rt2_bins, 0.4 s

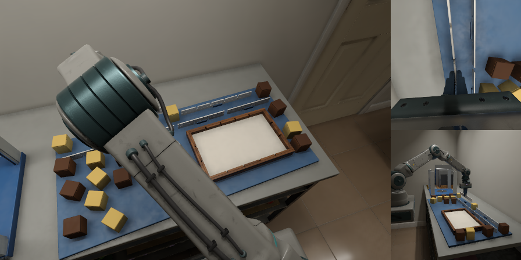R 646 237 91, 1 0 -100, -100 -5 -1, 2. Base. Camera 130 134 696, 54 -18 -82, -31 -95 1

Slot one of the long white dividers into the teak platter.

0 101 59 139 128 128 128 255 128 128 128
